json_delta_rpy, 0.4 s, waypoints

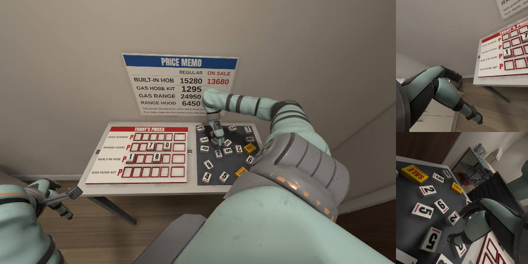R 289 -451 72, 0 0 -100, -89 46 0, 48, tips 13 9 105, 18 69 105, 3 70 105. L 396 82 218, 0 0 -100, -100 0 0, 81, tips 13 10 103, 18 -89 104, 3 -90 105. Base. Head -47 47. Camera 81 -61 632, 42 -50 -76, -73 -69 5

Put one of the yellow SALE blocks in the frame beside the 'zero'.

{"right": {"position": {"x": -112.0, "y": -108.5, "z": -7.9}, "rotation": {"roll": 0.1, "pitch": 0.3, "yaw": 12.1}, "grip": 0.60, "thumb": {"thumb_x": 0.1, "thumb_y": 0.1, "thumb_z": 0.0}, "index": {"index_x": 0.0, "index_y": 0.2, "index_z": 0.0}, "middle": {"middle_x": 0.0, "middle_y": 0.7, "middle_z": 0.1}}, "left": {"position": {"x": -0.3, "y": -0.3, "z": 0.1}}}
